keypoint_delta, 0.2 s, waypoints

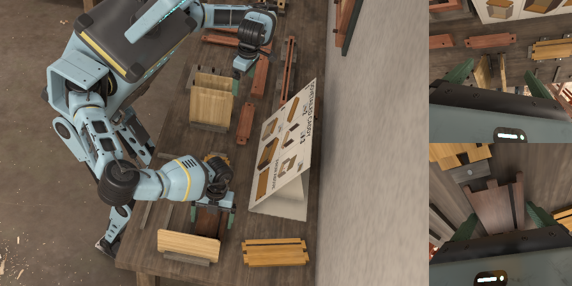R 92 1367 974, -2 99 -13, 99 0 -17, 106. L 185 1152 1405, 0 100 0, -49 0 -87, 110. Base. Camera 1391, 5 72 69, 100 -7 0

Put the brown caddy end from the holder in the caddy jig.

R500488501500500498500500498 B500500500
